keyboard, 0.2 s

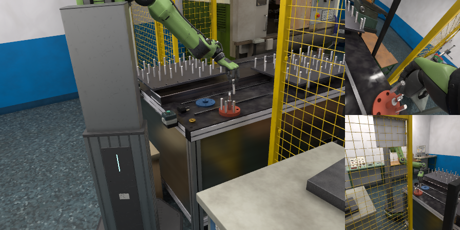R 296 569 1584, 8 99 -7, 79 -11 -60, 7, tips 15 35 124, 23 59 125, 6 55 125, -10 41 61. Base. Camera 747, -3 43 90, 100 7 0

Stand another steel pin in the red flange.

> d11 f29 s16 e2 x7
